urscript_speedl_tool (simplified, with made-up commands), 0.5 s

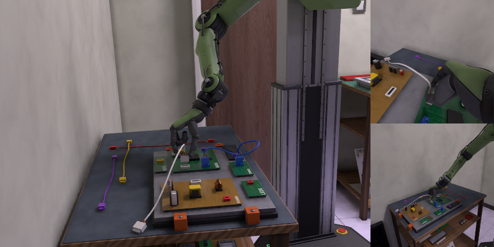R -23 409 1129, 0 92 -38, -100 -2 -6, 9, tips 17 30 124, 17 64 125, 7 45 63, -10 43 56. Base. Camera 1271, -1 27 96, 100 5 0

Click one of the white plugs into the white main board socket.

speedl(in_tool([-0.003, 0.000, 0.015, 0.00, -0.02, 0.00]), a=5)
rq_move(255)
set_thumb([0.000, 0.000, 0.000])
set_index([0.000, 0.000, 0.000])
set_middle([0.000, 0.000, 0.000])
set_ring([0.000, 0.000, 0.000])
set_base([0.000, 0.000, 0.000])
